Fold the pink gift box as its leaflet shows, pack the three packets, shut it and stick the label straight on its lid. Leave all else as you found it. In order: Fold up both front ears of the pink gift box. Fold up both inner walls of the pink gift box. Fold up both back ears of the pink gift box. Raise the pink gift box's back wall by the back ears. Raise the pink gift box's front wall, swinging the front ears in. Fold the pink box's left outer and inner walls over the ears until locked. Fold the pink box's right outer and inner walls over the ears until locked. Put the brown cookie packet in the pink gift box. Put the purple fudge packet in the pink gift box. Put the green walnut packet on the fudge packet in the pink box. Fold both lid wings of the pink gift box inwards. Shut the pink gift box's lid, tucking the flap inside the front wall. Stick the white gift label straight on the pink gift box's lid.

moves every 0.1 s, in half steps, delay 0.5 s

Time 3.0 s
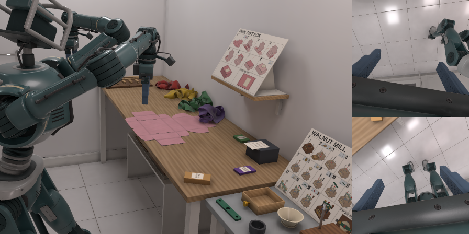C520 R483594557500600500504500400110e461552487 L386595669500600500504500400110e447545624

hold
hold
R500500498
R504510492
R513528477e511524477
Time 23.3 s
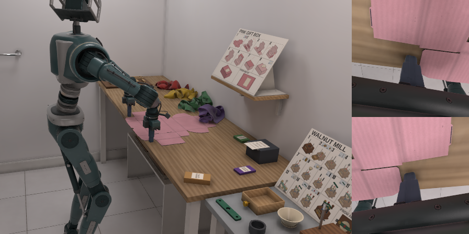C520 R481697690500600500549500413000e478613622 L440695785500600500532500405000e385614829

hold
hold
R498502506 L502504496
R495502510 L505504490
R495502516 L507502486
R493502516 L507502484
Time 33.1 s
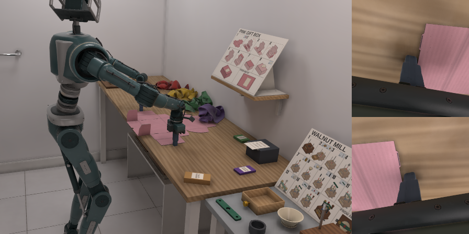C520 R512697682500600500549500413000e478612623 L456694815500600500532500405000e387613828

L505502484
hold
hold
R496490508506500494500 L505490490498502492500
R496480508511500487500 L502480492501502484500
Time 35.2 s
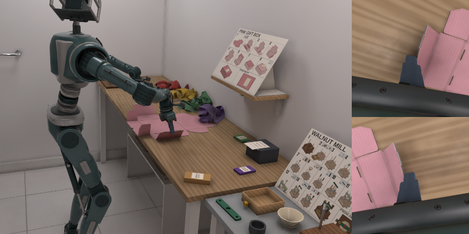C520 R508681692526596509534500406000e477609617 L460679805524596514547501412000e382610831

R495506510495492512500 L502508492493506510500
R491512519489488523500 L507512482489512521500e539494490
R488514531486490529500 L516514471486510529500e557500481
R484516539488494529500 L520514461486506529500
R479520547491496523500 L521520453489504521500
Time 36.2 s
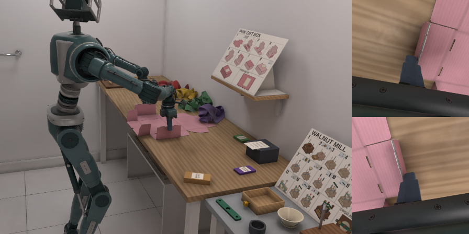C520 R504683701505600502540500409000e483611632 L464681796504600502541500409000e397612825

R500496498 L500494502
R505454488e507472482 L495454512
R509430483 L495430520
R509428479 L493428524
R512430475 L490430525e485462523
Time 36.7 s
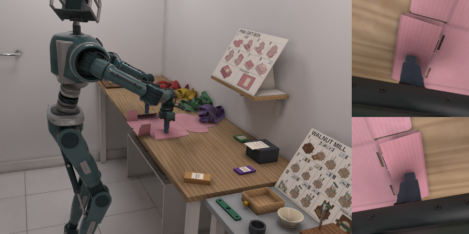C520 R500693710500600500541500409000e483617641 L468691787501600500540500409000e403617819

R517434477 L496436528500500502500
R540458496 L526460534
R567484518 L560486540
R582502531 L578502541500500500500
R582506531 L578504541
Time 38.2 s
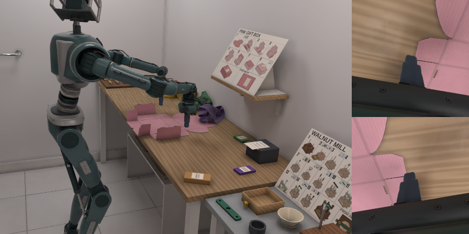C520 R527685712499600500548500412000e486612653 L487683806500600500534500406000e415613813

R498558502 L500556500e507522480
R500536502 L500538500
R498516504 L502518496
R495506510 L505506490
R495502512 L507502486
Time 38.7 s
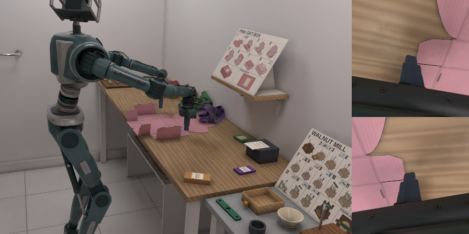C520 R527690712500600500548500412000e485615655 L487688807500600500532500405000e415615811

R495500512 L507502484
L505502488
hold
hold
hold
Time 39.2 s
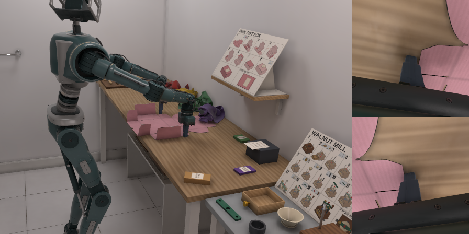C520 R526697713500600500548500412000e484617658 L488694806500600500533500406000e417617808

hold
R480500499 L485502483
R462500492 L467502476
R453500489 L458502473
R453500489 L456502473
R453500489 L456500471
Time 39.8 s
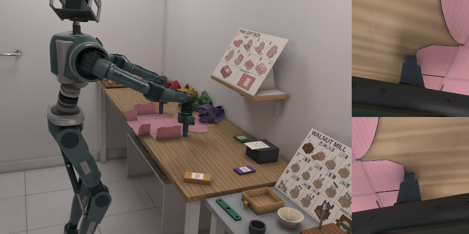C520 R526697714500600499548499412000e484617658 L488694805499600501533501406000e417617808

R453500487 L456500471
R453500487e498494464 L458500473e473496522
R453498487 L460500473
R453498487 L458500473
R455498489 L459498475
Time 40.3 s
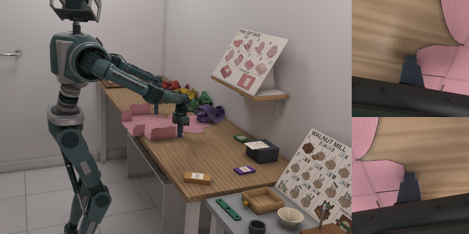C520 R517697709500600499548499412000e483618648 L478694801500600501533501406000e409618815

R470500496 L473498482496502500500
hold
hold
R496498506
hold
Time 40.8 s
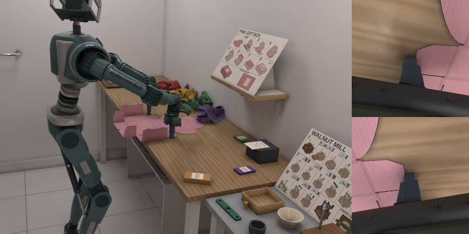C520 R505696704500600499548499412000e482617639 L467694796500600502533501406000e401617821

R496498506504498500500
R498490506506498494500 L502490494500500492500
R498480508509500487500 L502480492503500484500
R497476510513500479500 L505474490505500476500
R495476510518500475500 L505474488506500470500
R493476514518500475500 L505476486506500470500
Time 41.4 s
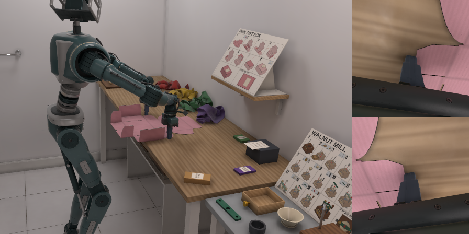C520 R504697704500600499548499412000e482617638 L466694796500600501532501405000e400617821

R491476515515504479500 L507476482506496474500
R491476517511514489500 L507476482503486486500
R489478517504524496500 L505478478500476494500
R489478519502520500500 L507478478498480498500e516496495
R489478521502510500500 L509478477498490500500
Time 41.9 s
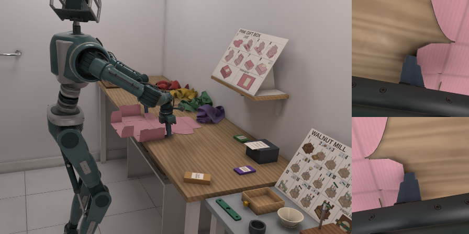C520 R504691705519598509547498412000e480615630 L467689795519598508533501406000e393616825

R488482525 L510482475
R486484525e509494519 L512484475
R486488527 L512490475
R488494525 L510494475
R493496516 L507494484
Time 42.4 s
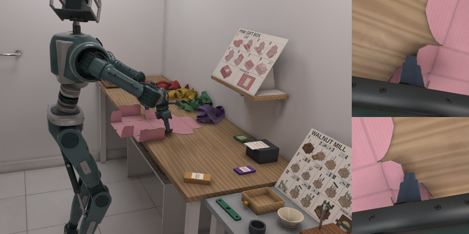C520 R502685708526596508534499406000e481616631 L468683791524596514547501412000e395615825

L502496494
R500498500
hold
hold
hold
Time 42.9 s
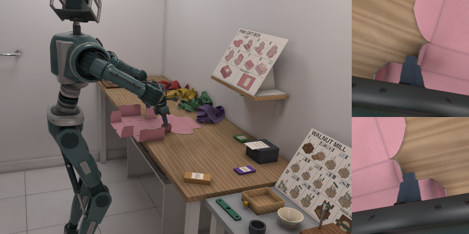C520 R500682714526596509534500406000e482615636 L470680785524596513546500411000e399615823

R498506506495494512500 L502506494495506512500
R495510514491488523500 L507510486491512521500
R490510529488490529500 L516510473486510527500
R483510541488494529500 L518510463486506527500
R477514549491498523500 L521512453491502521500
R477520549493500516500 L521520451495500516500
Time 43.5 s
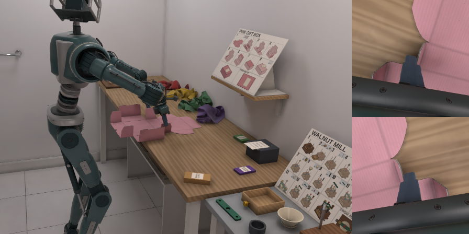C520 R499683715521598508537500407000e483615637 L471680785519598510544501410000e399615823

R479530541 L517532457498500508500e536512462
R484540531 L512540467
R491542519 L507540478
R495530510 L505530488
R502480496e506484494 L498480506
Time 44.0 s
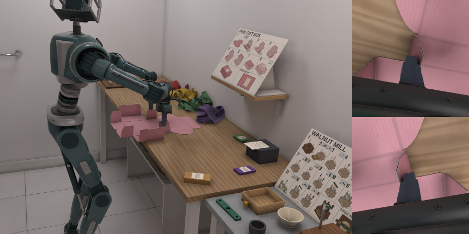C520 R495686726500600500540500408000e484617652 L476684774500600500541500409000e412617813

R507428484 L493430518
R512400475 L490402527
R508408466500500502538 L490408529498500502538
R484448461496500508500 L502446532498500506500
R459494457493498514500 L512490527495500510500
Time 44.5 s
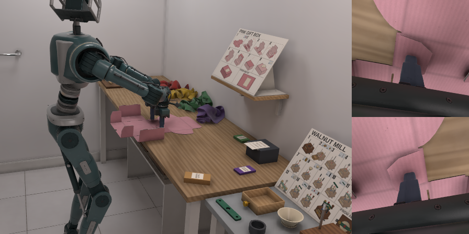C520 R493689729500600500540500408000e483620657 L477687771500600500540500409000e415619809

R464512472 L511508517
R487506489498500504500
hold
hold
L500502500
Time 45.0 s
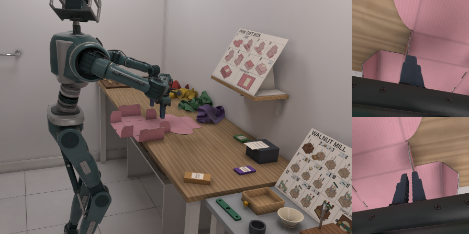C520 R490675720495600498541500409018e485613648 L476672778497600498540500409000e413612815

hold
hold
hold
R500520502 L498526500
R498540502 L496550500
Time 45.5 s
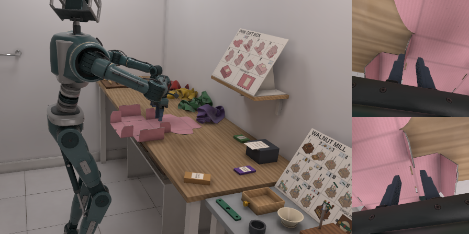C520 R488676719494600497541500409038e485613647 L477673778496600498540499409033e413612814

R496552502 L494562500500500502500
R498546500e496514504 L496556500500500500462
R498530500 L496536500e500510496
L498514500
hold
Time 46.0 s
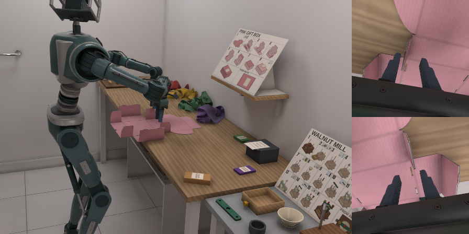C520 R488681719493600497541500409038e484615648 L476680778496600498540500409038e413614813

hold
hold
R500500500500500500496 L498498500502500498500
L494494498509500483500
R500500500500500500494 L488488495516500465500
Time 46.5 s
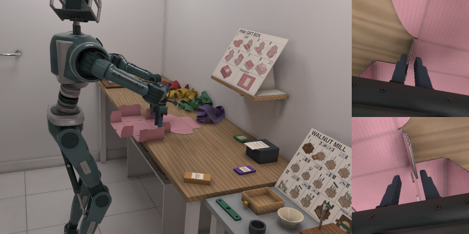C520 R488686719494600497541500409038e484617648 L476686778496600498541500409003e413617812

L482486493519500457500
R500500500500500500496 L481488491519500455500
L481492491519500453500
R500500500500500500495 L483492489519502453500
L481494489519502453500
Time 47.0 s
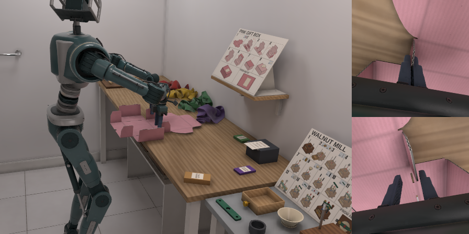C520 R488686719493600497541500409029e484617648 L475685778508600504541501409002e409617816

R500500500500500500480 L483496491519500457500e472524502
L488498495512500473500
hold
hold
hold
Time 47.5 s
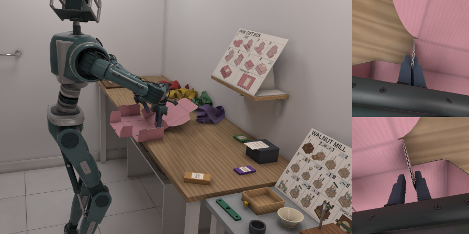C520 R488686719493600497541500409020e484617648 L470682776547586521541500409002e398620821

hold
R519498513 L524500505
R541498523 L545500515
R552500529 L557502521
R552500529 L557502521500502496500
R552498529 L557500521e522490493
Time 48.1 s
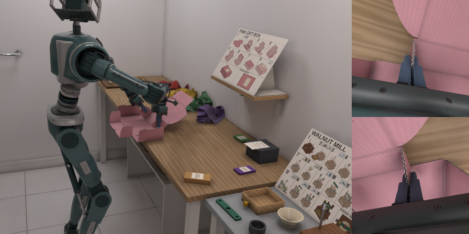C520 R488686719494600496540499409002e484617648 L468681775556578526541500409002e396622821

R552498529 L559502522
R552498529 L559502522
R546498527 L553502519
R529498520 L533502512
hold
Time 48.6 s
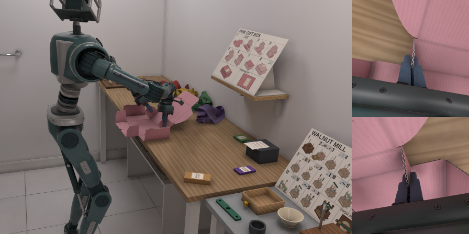C520 R499686724494600496541499409002e484617656 L479681780556579526541500409002e400620820

L504502498
hold
L504502498502502498524
hold
hold
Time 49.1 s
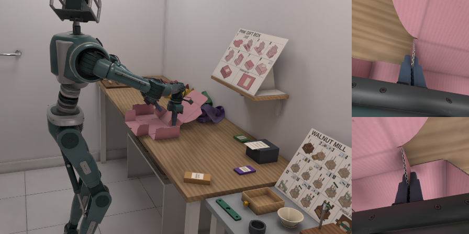C520 R510686728494600496540499409002e484616664 L490681785556579525541500409002e404619818

hold
R500500500502500498500
hold
L498494498500500500506
L484464493
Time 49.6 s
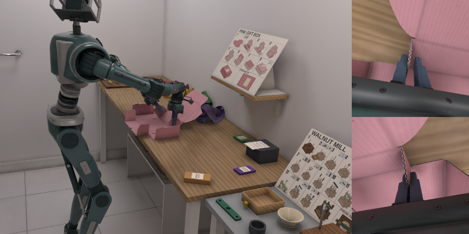C520 R509686729493600496541500409002e484616664 L490681785557578526541500409026e404619818

L469434486500500498505e489470521
L453430481502500492500
L443448477507500486500
L432476472511498477500
L422494467514498467500
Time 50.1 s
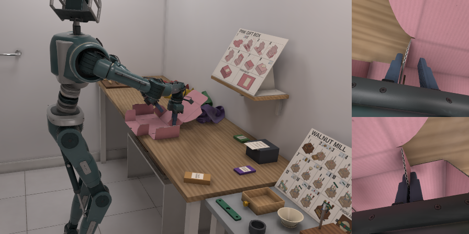C520 R509686729493600497541500409002e484616664 L489679784557578526541500409032e403618819

L416500463516500461500e462546494
L414500463516500461500e467548488
L416500463514500465500e471550482
L420506463512500469500e475552478
L436522470509500481500e481544479
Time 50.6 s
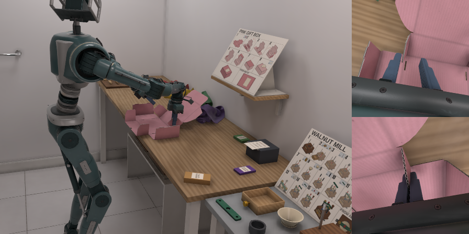C520 R509686729493600497541500409002e484616664 L473667777570565532541500409036e396620822

L457540481504500492500e485534481
L479556491e489526483
L492560496500500500464e495520486
L498540500
L502516500
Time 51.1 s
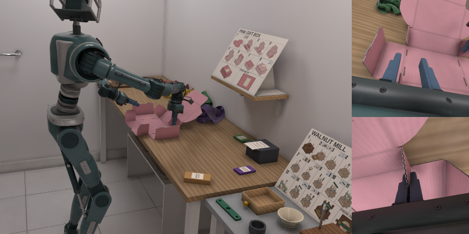C520 R509686729493600497541500409002e484616664 L452670768584538538541500409036e388632818

hold
L500500500
hold
hold
hold
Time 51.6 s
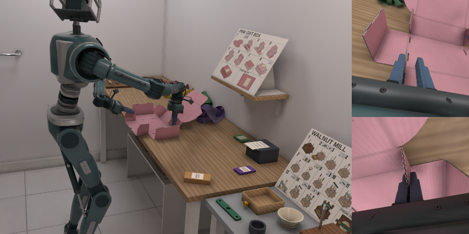C520 R509686729493600497541500409002e484616664 L449680767585537538541500409009e387636815

R500502502504500492500 L512496503491502519500
R498502500507500486500 L522494507482502539500
R496502498507500484500 L523494509479504547500e516450533
R496502498507500484500e504496472 L523496509479504547500e520450527
R496502500509500485500 L523500509477502547500e521452521
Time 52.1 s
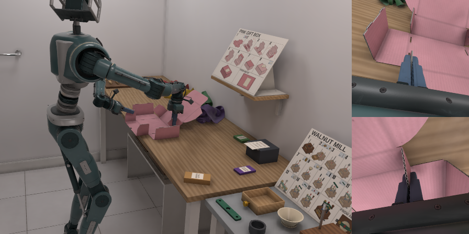C520 R509686729493600497541500409002e484616664 L449680767584537539542500409002e387637815

R494500500509498485500 L523504509477502547500
R494502498507498484500 L521506509477500547500
R494502498507500484500 L521508509477500549500
R494502498507500484500 L523510509479500547500
R496502500507498486500 L521512509479500547500
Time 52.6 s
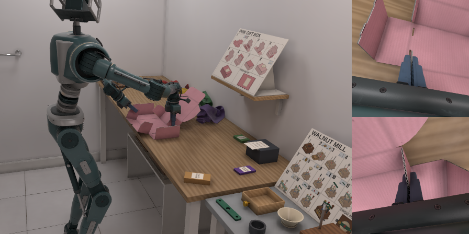C520 R508686728506600502540500408002e485615657 L455679770562572529541501409002e391626821

R494502500507498486500 L521514509479500547500
R494504498507498484500 L519518509479498547500
R494504498507500484500 L518520507479498547500
R494504498507498486500 L518520507479498547500
R494504498507498486500 L516522507479498547500
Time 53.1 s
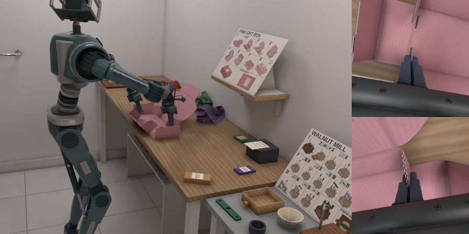C520 R507687728521597509541500409002e484616652 L462682773521597510541501409002e399618822

R492504500509498483500 L514522507481498543500
R490508497514500473500 L508514502488498527500
R488510495516498463500e485522475
R486512497518498461500e483528479
R488512499516498465500e481530483 Le502494502
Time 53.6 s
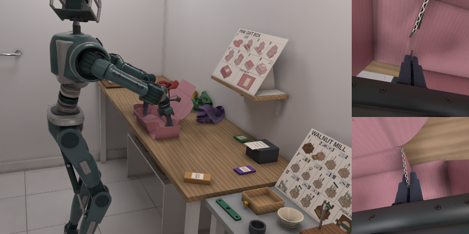C520 R506688727535592515540500409002e483618647 L466687775478597490541500409002e411618813

R490512499514500475500e483526489
R494512500509498485500
hold
R496508502 L498502500498500502500
R496508502502500496500
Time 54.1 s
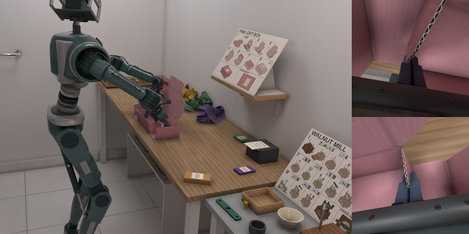C520 R504690726562574527540499409002e479624642 L467688775471595487541500409002e415619809

hold
hold
L498500502500498502524
L498494502500498502538
R496510502 L494464504
L490434505498500498540
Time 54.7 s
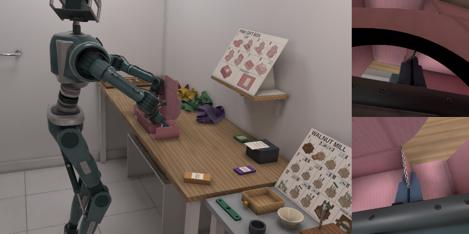C520 R503690726564572528541499409002e478626641 L467688775471595487540500408002e415618809

L493430514499498484540
L497440524500498470540
L500456534500496460540
L501466542499496452540
L501480548495498448540
L501488548491500451540
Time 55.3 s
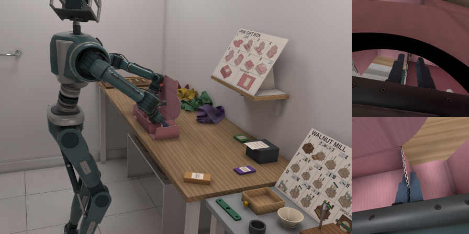C520 R503690726564572529541499409002e478626641 L466678775473595487541499409033e412614814

L502494532494500470536
hold
hold
hold
R498510496506502498500 L502514506478504493500
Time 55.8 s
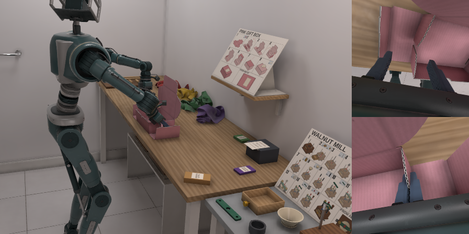C520 R503690726564572529541499409002e478626641 L465669786514598485539481410078e389611829

R500510496510502499500 L503528512457506481500
R500510496512502501500 L501538514447504477500
R498510496510500501500 L500540508449504477500
R498510496508500498500 L498540508449506477500
L496536508453506477500e477542485
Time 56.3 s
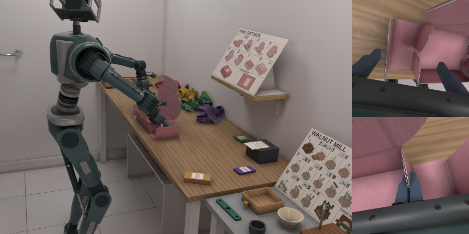C520 R503690726563572529541501409002e478626641 L466669789524595478535471411110e384611830

R498510498502502496500 L505524486471504484500
L516506465
R500510498500502496500 L516486465500500498500
R500510498498502496500 L509472481502500496500
R498510498496502494500 L507468486502500494500
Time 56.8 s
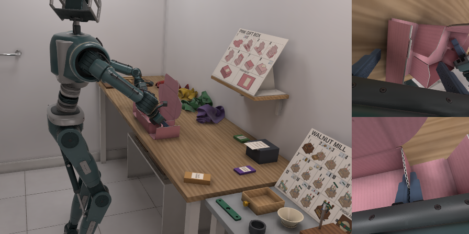C520 R503690726561571534542507409002e477626638 L465679791539568437519428434110e372621828

R498510500494502492500 L509470481504500494500
R498510500493500492500 L512472473504500492500
R498510500494500494500 L514474467505500490500
R498510500496500494500 L518476461505500490500
L521476457504500492500
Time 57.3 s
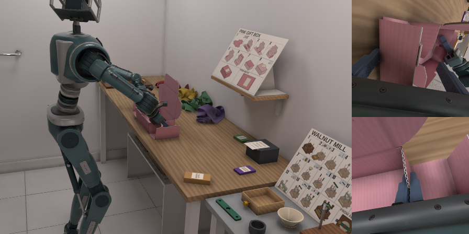C520 R503690726562571532541505409002e478626638 L468676785542564435515425436110e373622828

L521480455504500492500
L519488459504500492486
L511500479
L504508500500500498476
L499512512500500498500
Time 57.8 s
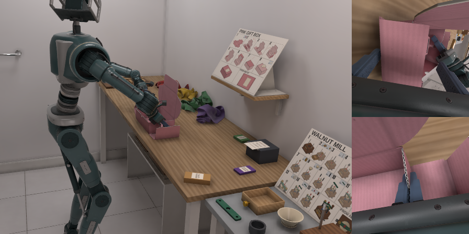C520 R503690726564571529541501409002e478626641 L471670778546564439511427432110e375620828

L499512512500500498480
L499514512
L501514512500500500481e500498502
L501512512
L501512512502500498481
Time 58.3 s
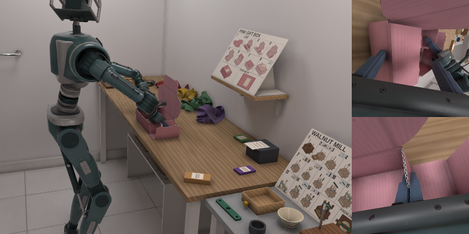C520 R503690726564571529541500409002e478626641 L474670773549564441508429430082e377621827

L497514510
L499514510502500498500
L502512506512496501500
L504510500524492499500
L504508496530490500500
